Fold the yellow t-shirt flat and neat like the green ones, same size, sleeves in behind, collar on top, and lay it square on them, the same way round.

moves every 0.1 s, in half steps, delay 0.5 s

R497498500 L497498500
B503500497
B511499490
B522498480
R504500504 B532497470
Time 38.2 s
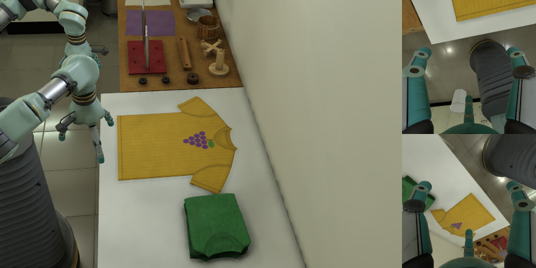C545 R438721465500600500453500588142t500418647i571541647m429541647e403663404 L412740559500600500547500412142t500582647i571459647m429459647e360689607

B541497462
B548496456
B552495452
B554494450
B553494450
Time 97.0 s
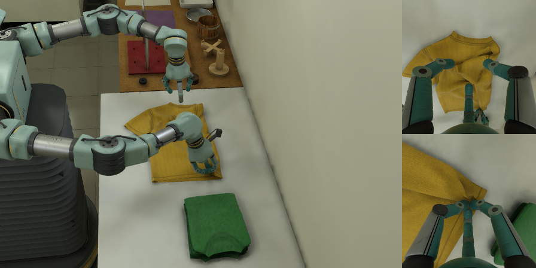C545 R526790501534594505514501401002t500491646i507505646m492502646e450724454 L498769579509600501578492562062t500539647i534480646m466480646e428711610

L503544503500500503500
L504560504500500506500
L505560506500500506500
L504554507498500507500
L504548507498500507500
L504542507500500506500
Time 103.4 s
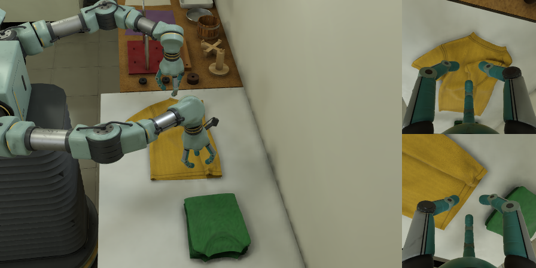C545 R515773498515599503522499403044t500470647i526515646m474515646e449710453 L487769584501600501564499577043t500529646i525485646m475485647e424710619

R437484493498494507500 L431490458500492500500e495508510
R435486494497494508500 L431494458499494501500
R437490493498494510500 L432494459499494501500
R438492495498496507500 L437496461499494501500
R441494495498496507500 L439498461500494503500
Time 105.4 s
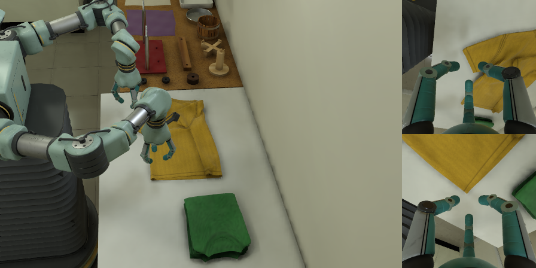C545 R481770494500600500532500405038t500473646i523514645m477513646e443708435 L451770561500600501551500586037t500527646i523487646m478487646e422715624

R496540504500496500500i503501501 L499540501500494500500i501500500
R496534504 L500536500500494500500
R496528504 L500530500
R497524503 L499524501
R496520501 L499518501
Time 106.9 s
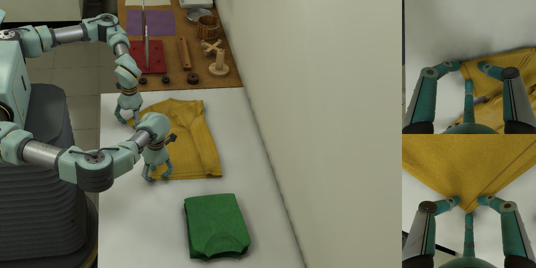C545 R480793496500600500537500407038t500472647i523513646m477514646e445720436 L451793561500600500543500590039t500528647i524486647m476487647e422730625

hold
R499500501i501502500 L497500500
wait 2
Lm500499500
Rt500505500i497498501m504497500 Lt500495500i496502500m504502500
R497498500
Rt500505500i496498500m504497500 Lt500495500i496502500m504502500
Rt500505500i495497500m504498500 Lt500495500i496503500m504502500
Rt500505500i495497500m504498500 Lt500495500i496503500m504502500
Rt500505500m504498500 Lt500495500i496503500m504502500
Rt500505500i495497500m504497500 Lt500495500i496502500m504502500
Rt500505500i495497500m504497500 Lt500495500i495502500m504502500
Rt500505500m505497500 Lt500495500i495502500m504502500
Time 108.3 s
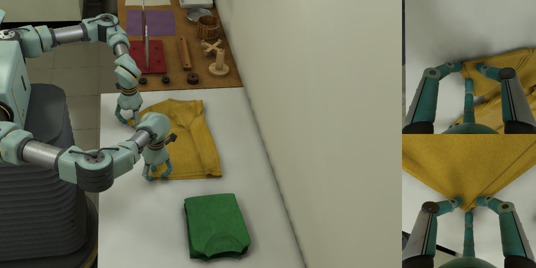C545 R480793496500600500537500407028t500478647i520512647m481511647e445720436 L451793561500600500543500590029t500522647i520489647m480489646e422730625

Rt500505500i495497500m505498500 Lt500495500i495503500m504502500
Rt500505500i495497500m505498500 Lt500495500i495503500m504502500
Rt500506500i495497500m505497500 Lt500495500i495503500m504502500
Rt500506500i495497500m505497500 Lt500495500i495503499m504503500
Rt500506499i495497499m506497499 Lt500495500i494504499m504503500
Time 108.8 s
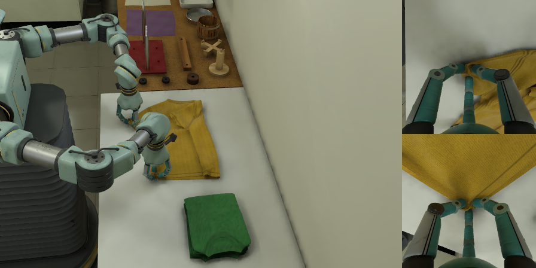C545 R480793496500600500537500407014t500486647i513508647m487507647e445720436 L451793561500600500543500590014t500514647i513492647m486492646e422730625

Rt500502499i494496499m507496499 Lt500499500i493504499m505503500
Rt500504498i497498498m504497498 Lt500499499i497502498m506504499
Rt500517491i481488487m520488486 Li498502498m505503499
Rt500530480i467481470m534480469 Lt500483491i480512486m518510487
Rt500537471i459477456m541476454 Lt500471481i466520471m532518472
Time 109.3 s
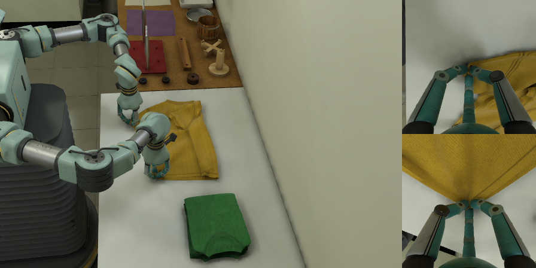C545 R480793496500600500537500407004t500491648i509506648m491506648e445720436 L451793561500600500543500590006t500509648i510494648m490494647e422730625

Rm541476455 Lt500463472i458524455m540523457
Lt500464472
Rm540476456 Li459524456
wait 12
R497496500 L499496501
R497492500 L499492501
R497492500 L497490503
R496492498 L494492505500502500500
R493492498 L490494509500504500500
R490492498 L488494511
R489494497 L485494511500504500500
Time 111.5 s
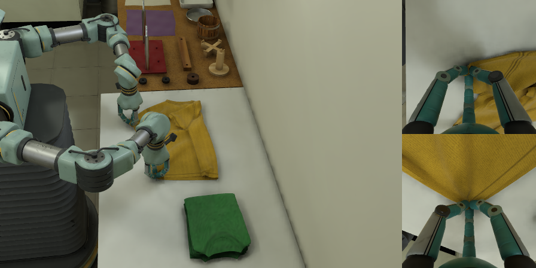C545 R480793496500600500537500407001t500492647i507505647m493505648e445720436 L451793561500600500543500590002t500508647i507495647m491495647e422730625

R489494497 L484494512500506500500
R486494497 L481494512500506500500
R483494496 L480494510500506500500
R480494496 L477496508500506500500
R479494495 L474496507500508500500
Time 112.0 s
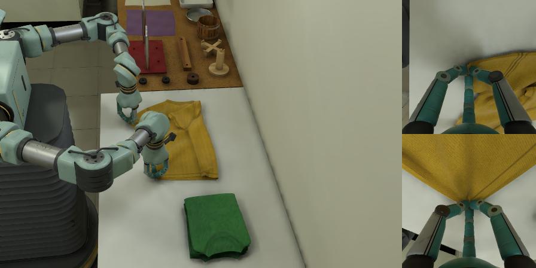C545 R479792495500600500537500407001t500492647i507505647m493505648e444719435 L450792563500600500545500589002t500508647i507495647m491495647e421729627

R476494495 L473496509500508500500
R473496495 L471496507500508500500
R472496496 L470496506500506500500
R472496496 L470496503500506500500
R472496496 L470496503500506500500
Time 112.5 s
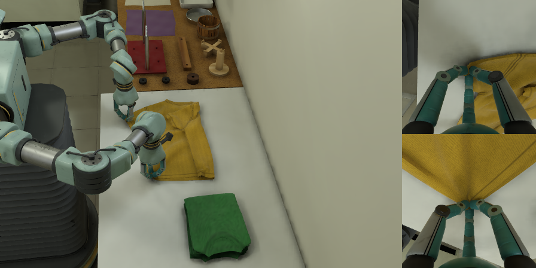C545 R476791494500600500537500407001t500492647i507505647m493505648e443719433 L446791565500600500549500587002t500508647i507495647m491495647e419728630

R473496495 L470496500500506500500
R473498495 L470498500500506500500
R475498496 L472498499
R476498498 L473498500500504500500
R479498498 L477498499
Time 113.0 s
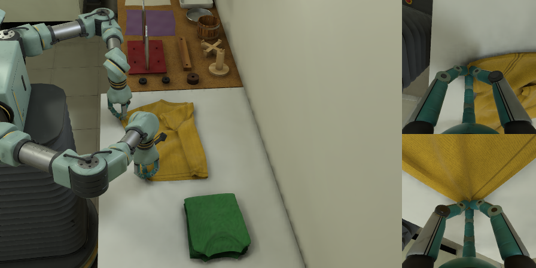C545 R470791493500600500537500407001t500492647i507505647m493505648e442718430 L440791566500600500554500584002t500508647i507495647m491495647e417728633

L484498501
R492498500
hold
hold
L497498500500502500500
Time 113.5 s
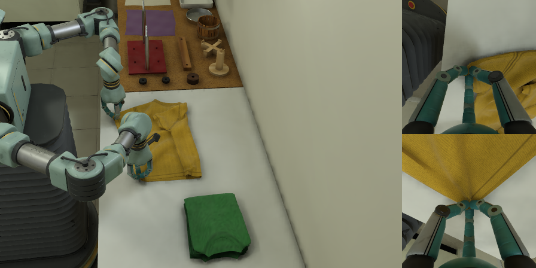C545 R465791492500600500537500407001t500492647i507505647m493505648e441719428 L434791566500600500557500582002t500508647i507495647m491495647e416729634

hold
hold
R500492500 L503488500
R503488500 L508478500
R504484502 L514468503
R504484502 L514466503
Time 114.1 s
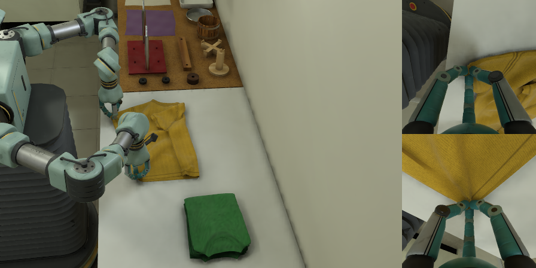C545 R464791492500600500537500407001t500492647i507505647m493505648e440719427 L433791566500600500558500581002t500508647i507495647m491495647e416729634

R504482502 L517464504
R506480500 L520462504
R507480502 L522460504
R507480502 L524458505
R510480502 L528456504
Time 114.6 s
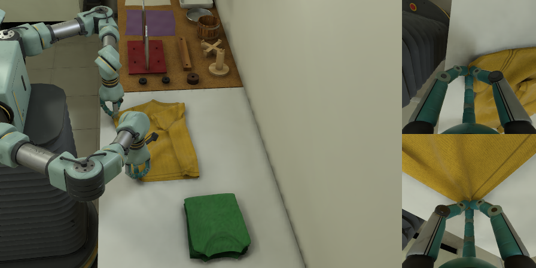C545 R465789492499600500537500407001t500492647i507505647m493505648e441717428 L435787566500600500558500581002t500508647i507495647m491495647e416726634

R511480503 L532456506
R514480503 L537456504
R517480504500500503500 L541458506
R518482502498500507500 L545460508500500503500
R520484504497500508500 L549462509
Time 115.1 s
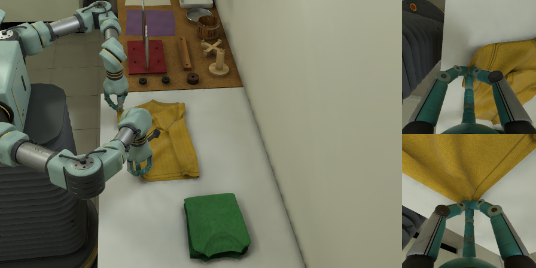C545 R467786493500600500537500407001t500492647i507505647m493505648e441715428 L440779567500600500558500581002t500508647i507495647m491495647e416720633

R520486504497500508500 L555466509
R522486504500498508500 L560472510501500501500
R522488504500500508500 L562478511500500503500
R525492504500500508500 L562484511
R524496505498500510500 L562494511500500503500
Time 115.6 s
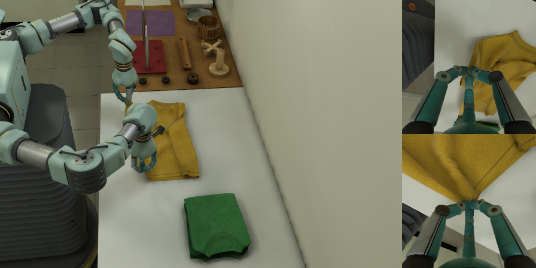C545 R470782493497600500537501407001t500492647i507505647m493505648e442713431 L449770569499600500558501581002t500508647i507495647m491495647e417713631

R522498504498500510500 L562502511500500503500
R522502504498500510500i461477458 L560508510498500504500
R522504504498500510500 L558514509498500504500
R520508504498500510500 L555522509
R517508504498500510500 L551526508500500503500
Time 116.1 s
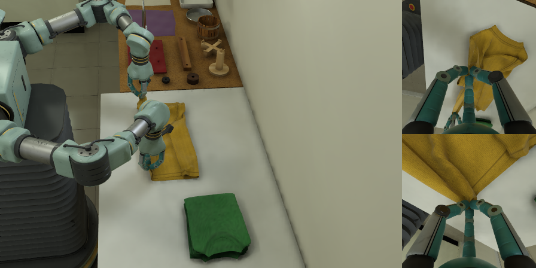C545 R476780494490599499537502407001t500492647i507505647m493505648e444711437 L463765571497600500558502581002t500508647i507495647m491495647e421709625

R515512502498500510500 L545530508501498504500
R514512503498500510500 L541530506500498506500
R513514502500500508500 L535532506
R510512502498500507500 L529532505
R508514500 L524532505500500500500
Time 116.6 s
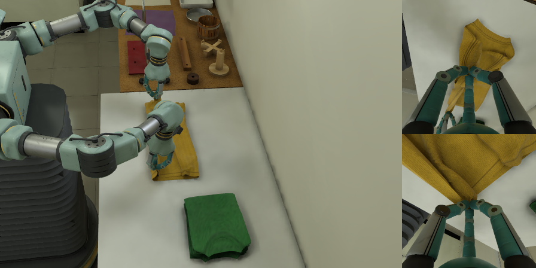C545 R481781495482598497536504407001t500492647i507505647m493505648e447712444 L477768573493600499558505581002t500508647i507495647m491495647e426711616

R507514502498500504500 L518530505
R506514500498500504500 L514530503500500503500
R504512502500500506500 L513528502
R504512502498500504500 L510526502
R504512502 L508524503500500500500
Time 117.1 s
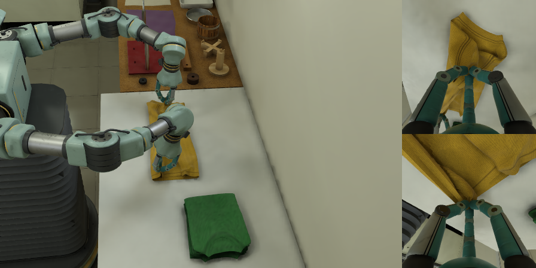C545 R485784495475597496536506407001t500492647i507505647m493505648e449715450 L486776574489599498557508582002t500508647i507495647m491495647e430715608

R503510500500500503500 L506520503
R500508500500500503500 L506518503
L500512500501500501500
hold
R497498500
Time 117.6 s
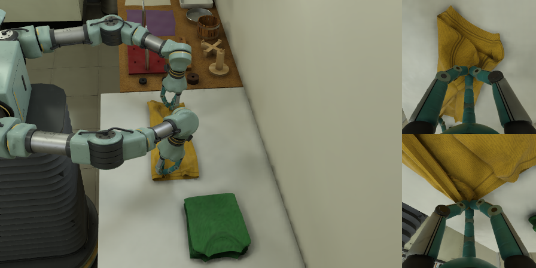C545 R487788496471596496536506407001t500492647i507505647m493505648e450717454 L490783575487599498557509582002t500508647i507495647m491495647e432720603

hold
hold
hold
hold
L496496501
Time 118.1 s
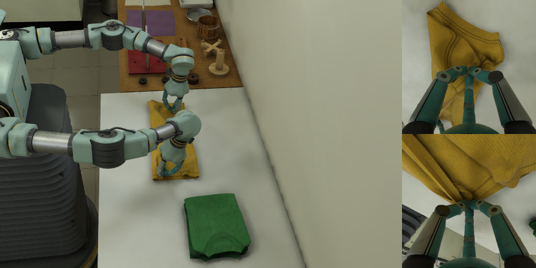C545 R487790496470595495536507407001t500492647i507505647m493505648e450718455 L491786575487599498557509582002t500508647i507495647m491495647e432722600

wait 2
R493494501 L490490501
R489490500500502497500 L483484499499500499500
R485486498499502496500 L479478498
R482484498500504494500 L475476496500500497500
R480486499500504494500 L473474495
R479486498500504494500 L472472493500500497500
R479486498500504494500 L471474492500500497500
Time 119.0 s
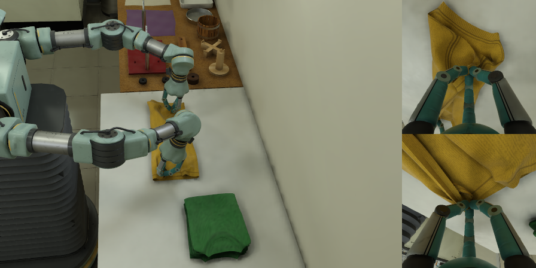C545 R487789496470595495535507407001t500492647i507505647m493505648e450718455 L490785575487599498557509582002t500508647i507495647m491495647e432721602

R479486498500504494500 L469476493
R477488499499506496500 L468480494
R476490498497508497500 L468484494499500501500
R479494498497510500500 L468490494
R482496498497510500500 L471496495498500504500
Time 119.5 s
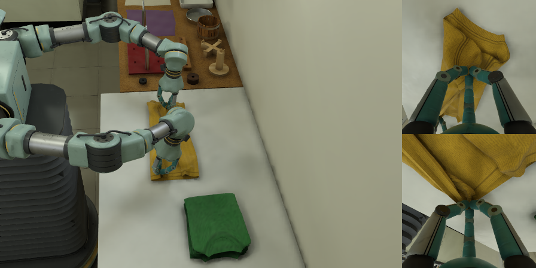C545 R483787495474597496533505406001t500492647i507505647m493505648e449716448 L485780574489599499557507582002t500508647i507495647m491495647e429717609

R485500498497510500500 L476500495500500506500
R487502501497508500500 L483506496500500506500
R493504501498508504500 L489510497500500506500
R497504503497506508500 L496514498498500507500
R501506501497508511500 L503518500498500507500
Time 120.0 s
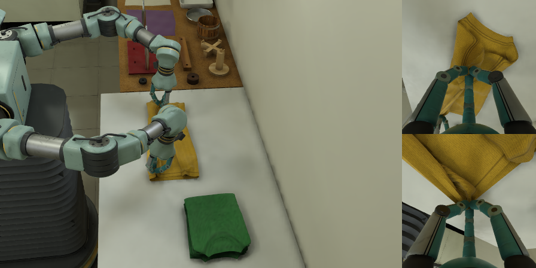C545 R479785495476597496527503404001t500492647i507505647m493505648e447715444 L479777572489599498557508581002t500508647i507495647m491495647e427716614

R504508502495506510500 L507520502498500507500
R507508502497506508500 L510522502498500507500
R508506503497506508500 L513520502498500507500
R510506502497506508500 L514520503500500506500
R510506502497504508500 L515518502500500506500
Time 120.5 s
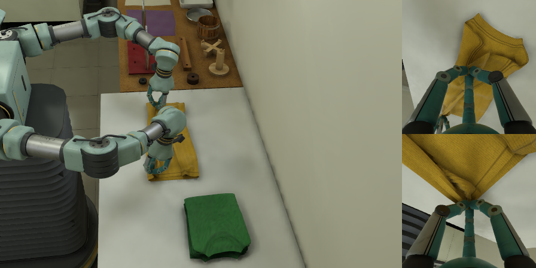C545 R478786495472596496521502402001t500492647i507505647m493505648e448716446 L477780572484599497557511581002t500508647i507495647m491495647e428717613

R508506503497504506500 L514516503
R507506502498504504500 L511514503498500504500
L506508503
hold
hold
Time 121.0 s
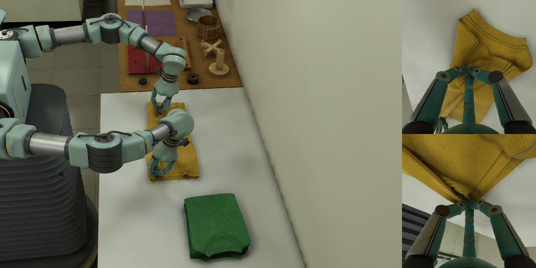C545 R480789495465594494517500401001t500492647i507505647m493505648e449718452 L480785572478598497556515581002t500508647i507495647m491495647e430721607

hold
R499496501
R497498500499500501500 L494498500
R493498501 L492498500 B502500500
R486498499 L487498498 B505500500
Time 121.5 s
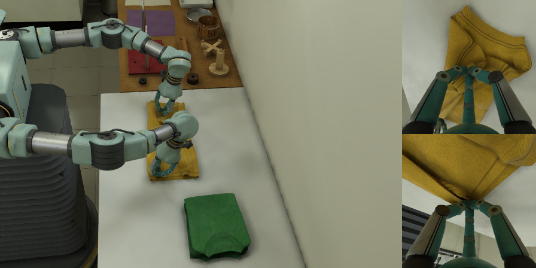C545 R481790496463593494515500401001t500492647i507505647m493505648e450719454 L482787572476597496556517581002t500508647i507495647m491495647e431722604

R482498498 L483498499 B507500500
R479498498 L479500498 B509500500
R473498495 L472498496 B511500500
R469496496 L466498496 B514500500
R465498494 L463498496 B515500500
R463498496 L463498496 B516500500
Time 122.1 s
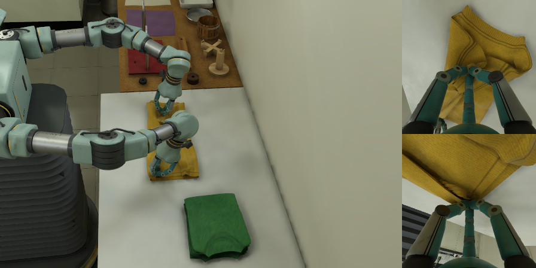C545 R481790496463593494515500401001t500492647i507505647m493505648e451719453 L482787572477597496556517581002t500508647i507495647m491495647e433722605

R461498496 L462498494 B516500500
R459496494 L461496496 B516500500
R459496494 L461498496 B516500500
R462498494 L461496496 B516500500
R465498494 L463498496 B515500500
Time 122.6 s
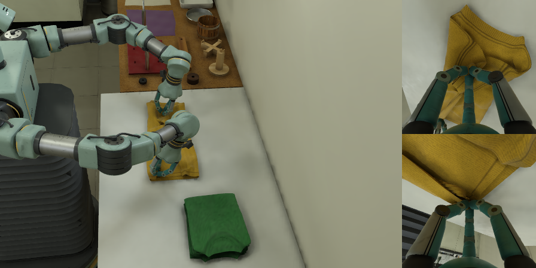C545 R482790496463593494515499401001t500492647i507505647m493505648e457718448 L483788572477597496556517581002t500508647i507495647m491495647e437722613

R468498494 L466498496 B514500500
R469498496 L469498496 B512500500
R473498497 L472496496 B510500500
R479498498 L479498498 B508500500
R483496499 L483498499 B506500500
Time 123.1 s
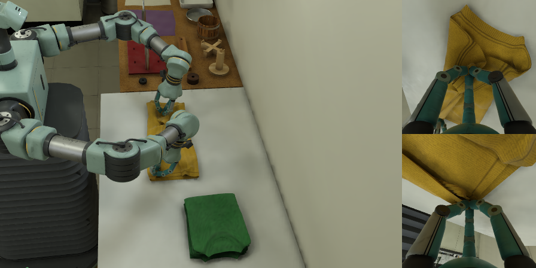C545 R481790496463593494515500401001t500492647i507505647m493505648e463718443 L483787572477597496556517581002t500508647i507495647m491495647e442722621

L490498498
hold
hold
R496494501500498497500 L493486498500500497500
R496490501502498493500 L489476497502500496500
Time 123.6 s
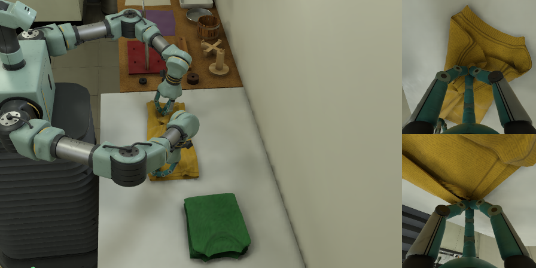C545 R481790496463593494515500401001t500492647i507505647m493505648e467719441 L482788572477597496556517581002t500508647i507495647m491495647e446723624

R493486501503498492500 L485462495502500493500
R490484501503498489500 L480456494502500493500
R489482502503496489500 L476452492500500492500
R487482504502494487500 L473452492500500492500
R487482504502494487500 L468452492502500490500
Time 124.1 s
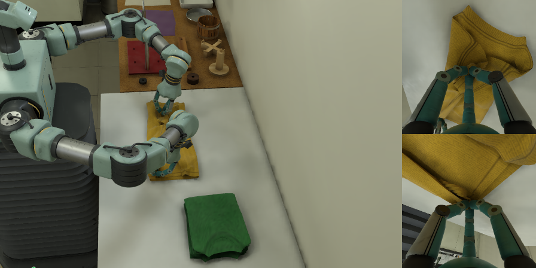C545 R481789496464593494516500401001t500492647i507505647m493505648e466718440 L481786572478597496556516581002t500508647i507495647m491495647e445722625

R484484504503494486500 L462454491502500490500
R483486502505494487500 L455458490502500490500
R479488501505494487500 L451464488500500492500
R479490501505494487500 L448472488502500493500
R477492502503492486500 L444478489500500494500
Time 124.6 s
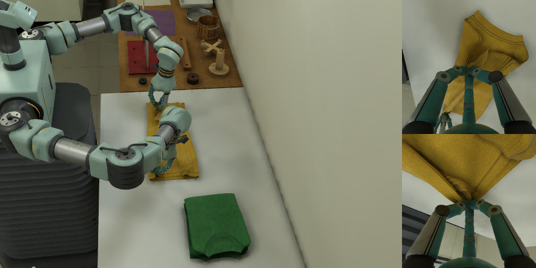C545 R479786496473596495519500402001t500492647i507505647m493505648e465716437 L477776570484599497557511581002t500508647i507495647m491495647e443716628

R479494501503492486500 L442486491500500494500
R479496501502492487500 L442492491500500494500
R480500502503494486500 L447500492502500493500
R482502501502494487500 L449506492502500493500
R483502499502494487500 L454510494502500493500
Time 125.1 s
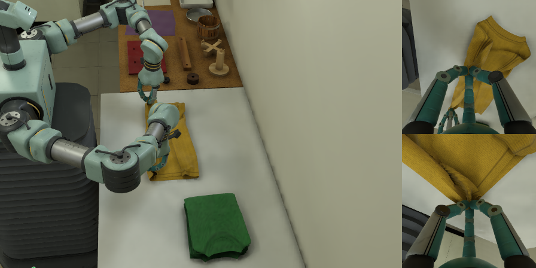C545 R475784497484599497524501403001t500492647i507505647m493505648e462715432 L466769568492600499557506582002t500508647i507495647m491495647e440712632

R486502499502494487500 L456510494500500494500
R486502499502496490500 L462508494500500494500
R487502501500496492500 L469508496500500494500
R490500501500498494500 L479506498
hold
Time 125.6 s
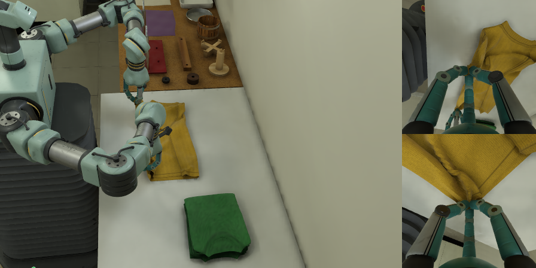C545 R472784497494600499530500405001t500492647i507505647m493505648e461715430 L455769566497600500558502582002t500508647i507495647m491495647e439713634

hold
hold
hold
hold
R499498499 L500498500
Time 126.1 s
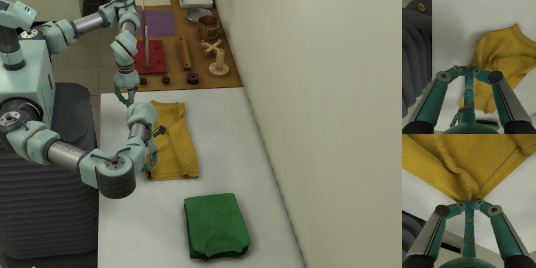C545 R470785497500600499532499405001t500492647i507505647m493505648e460715428 L449771565501600500558500582002t500508647i507495647m491495647e439715634

R500498500
hold
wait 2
R497498500
hold
L500496500
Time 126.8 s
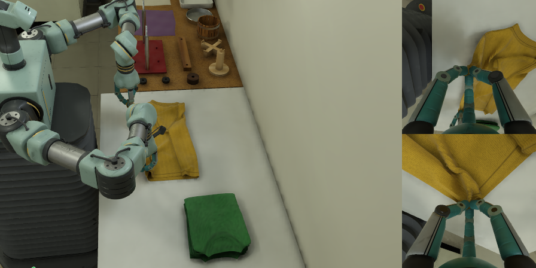C545 R470785496500600499532499405001t500492647i507505647m493505648e460715428 L449771565500600500558500582002t500508647i507495647m491495647e439715634

R501496501501500504500 L506494500500500503500
R506494500500500508500 L514492503498500507500
R510494502498500513500 L522492504498500513500
R513494502497498514500 L527490505497500514500
R514494503498498515500 L531490504498500515500
R515494502496498517500 L532490506496500517500
R515494502498500518500 L535492506498500518500
R515494502496498520500 L537494507496500520500
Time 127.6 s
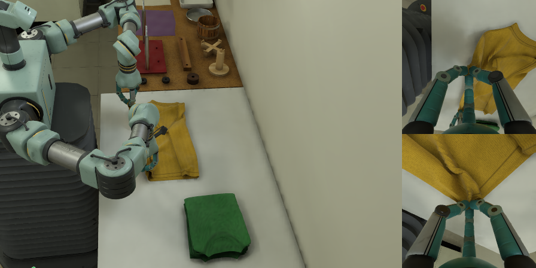C545 R471785496496600499532501405001t500492647i507505647m493505648e460715429 L452771565497600499558503582002t500508647i507495647m491495647e439715634

R515496502498498521500 L539498507498500518500
R517498504496498520500 L539502507498500518500
R517500504498498518500 L538506506498500518500
R515502502498500518500 L538510506496500517500
R514502501498498518500 L538512506496500517500
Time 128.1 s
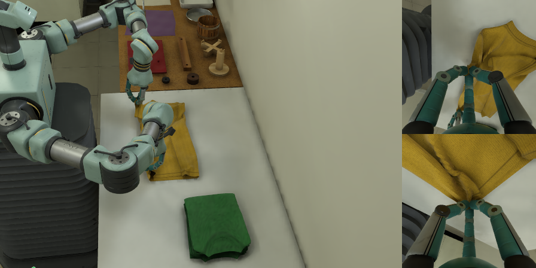C545 R474784497482598497533503406001t500492647i507505647m493505648e463714433 L459769566483598497557513581002t500508647i507495647m491495647e440714632

R513502502498498518500 L535514506498500515500
R513502502498498515500 L532516506499500514500
R511504503499500514500 L528516504498500513500
R510502502498500513500 L524514505498500510500
R507502502500500511500 L520512504498500510500
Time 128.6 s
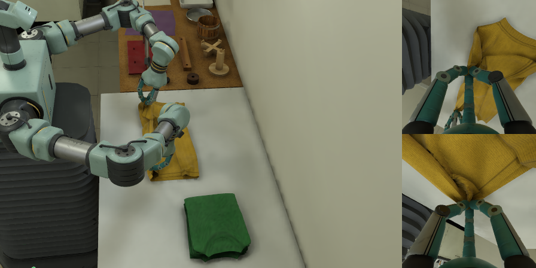C545 R478785497467594495533506406001t500492647i507505647m493505648e466715439 L468771568468595494554523581002t500508647i507495647m491495647e444714627

R503500500498500507500 L511506503
hold
hold
hold
hold
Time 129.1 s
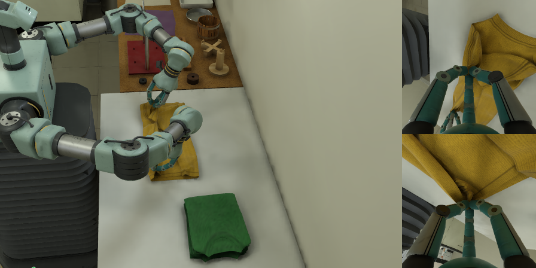C545 R481785498456590493533509406001t500492647i507505647m493505648e468716445 L475774569459591493551529581002t500508647i507495647m491495647e447716621

R501498501 L504502502499500501500
R504500502500498503500 L510506502500500503500
R507502502 L515510502498500504500
R508502500 L518512502500500506500
R511502500500500503500 L520514504
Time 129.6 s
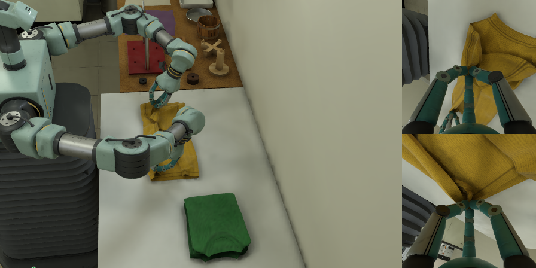C545 R481786498455589493533509406001t500492647i507505647m493505648e468716446 L475775569458590493551530581002t500508647i507495647m491495647e448716620

R511502500500500506500 L518516505501500504500
R508504500 L518518505498500504500
R508504500500498506500 L517520504498500504500
R508506500 L514520503498500504500
R507506502500498503500 L511520503501500504500
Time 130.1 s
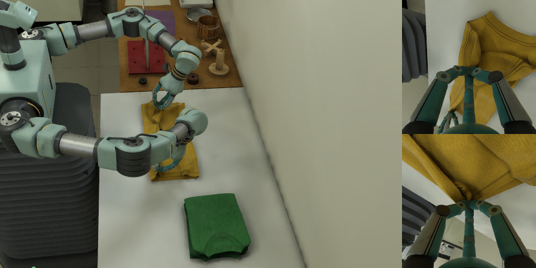C545 R483786498454588492534510406001t500492647i507505647m493505648e469716448 L479777569455589493550532580002t500508647i507495647m491495647e449717616

R504504499500500503500 L510518505501500504500
R501502499 L507514502500500503500
L501508501
R499500501
L496500501500500500500
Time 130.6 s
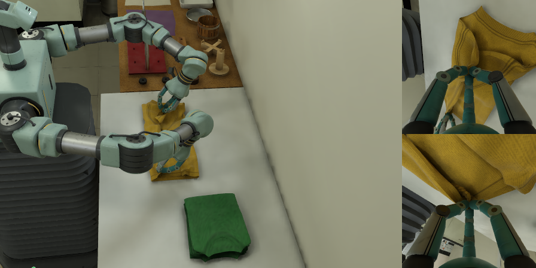C545 R486788498450586492534511407001t500492647i507505647m493505648e470718451 L484782570451587492549535580002t500508647i507495647m491495647e452720611

hold
hold
R497498500500500497500t500535473i461477459m540476457 L497498500500500497500t500466473i460524457m539523459
R497496500500500494500t500525481i470482472m531481470 L500496500500500494500t500476482i469519471m530518472
R499496501502500490500t500504494i492495492m508494491 L500496500502500493500t500497494i492506491m509505491
